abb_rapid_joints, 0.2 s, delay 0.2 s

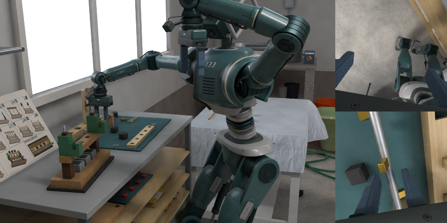R joints 89 73 -100 85 -89 79 -42, 450 -478 70, 0 0 -100, 81 -59 0, 32. L joints -6 124 45 109 -43 107 -137, 299 297 419, 0 0 -100, 0 -100 0, 110. Torso joints 406. Base. Camera 778 1405 613, -33 -91 -26, -94 34 -2
T_ROB_R: MoveAbsJ [89.0,73.3,-100.3,85.5,-89.2,78.7,-42.0], vmax, fine, tool0;
T_ROB_R: g_MoveTo 31.9;
T_ROB_L: MoveAbsJ [-5.6,124.1,44.7,109.3,-43.3,107.3,-137.4], vmax, fine, tool0;
T_ROB_L: g_MoveTo 110.0;
Set_torso [406.4];
Set_base [0.0,0.0,0.0];

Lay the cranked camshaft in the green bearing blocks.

T_ROB_R: MoveAbsJ [88.6,73.2,-100.4,85.2,-89.3,78.2,-42.2], vmax, fine, tool0;
T_ROB_R: g_MoveTo 0.0;
Set_base [-0.1,-0.1,0.0];
